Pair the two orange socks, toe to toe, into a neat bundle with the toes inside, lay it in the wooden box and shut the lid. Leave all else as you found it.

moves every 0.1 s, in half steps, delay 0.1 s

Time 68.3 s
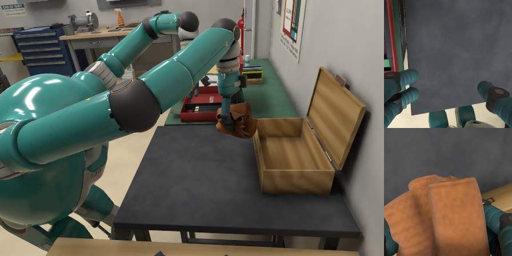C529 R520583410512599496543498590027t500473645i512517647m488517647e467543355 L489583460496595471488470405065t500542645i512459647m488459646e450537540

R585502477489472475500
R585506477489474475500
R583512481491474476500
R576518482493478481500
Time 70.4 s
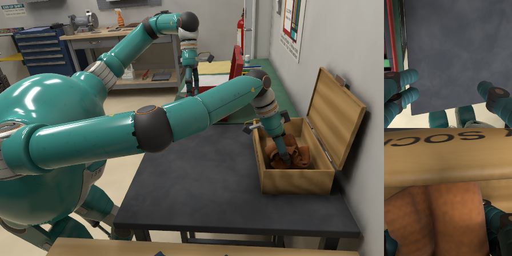C529 R554609404539592495513500599027t500473645i512517647m488517647e471560361 L489583460496595470488470405065t500542645i512459647m488459646e450537540

hold
hold
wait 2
Rt500495502i500506502m500506502
Rt500477505i500524504m500528505
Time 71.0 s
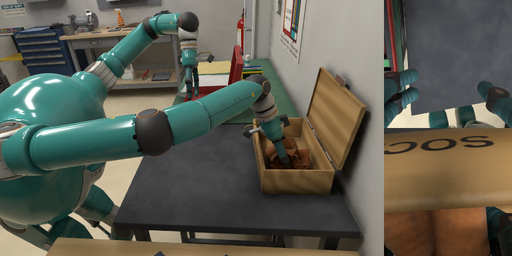C529 R554612404539592495512500599027t500473645i512517647m488517647e472561361 L489583460496595470488470405065t500542645i512459647m488459646e450537540

Rt500459502i500547502m500547502
R500502500t500459499i500548501m500550498
Rt500473496i500550493m500535494
Rt500485496i500538489
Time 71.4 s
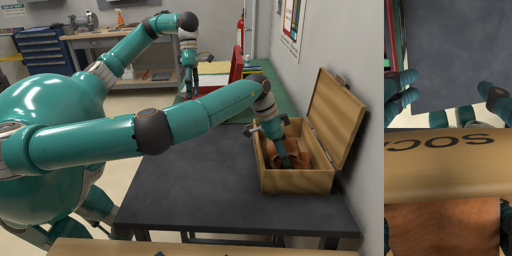C529 R554611404539592496512499599081t500445650i512540651m488548652e471561360 L488583460496595471488470405065t500542645i512459647m488459646e450537540

Ri500523491
Ri500502499m500502499
R500492500t500500499i500491504
R500482500t500501500
